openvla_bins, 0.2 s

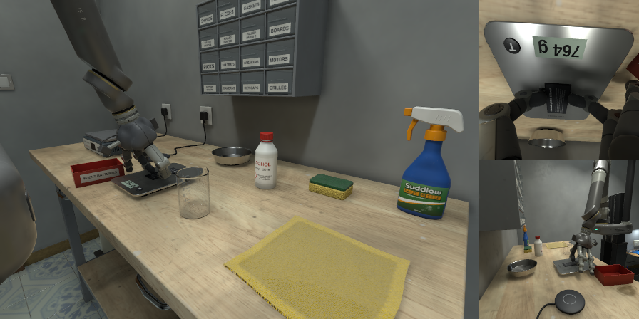R -245 42 717, 24 83 51, -73 -18 65, 35, tips 0 -33 159, 30 120 161, 0 25 160, -30 120 161. Camera 1147, -1 -96 -29

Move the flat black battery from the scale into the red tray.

128 125 127 128 128 128 33 128 131 124 128 123 132 128 125 128 128 123 132
